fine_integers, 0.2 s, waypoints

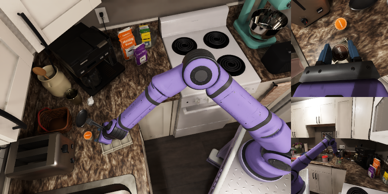R 932 268 105, 60 28 -75, 43 -90 0, 46. Camera 523 328 950, 35 -37 -86, -82 -57 -8
93178,26813,10513,-27322,-6140,-10441,4562

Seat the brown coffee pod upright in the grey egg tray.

94292,26338,9180,-27374,-6126,-10467,4077
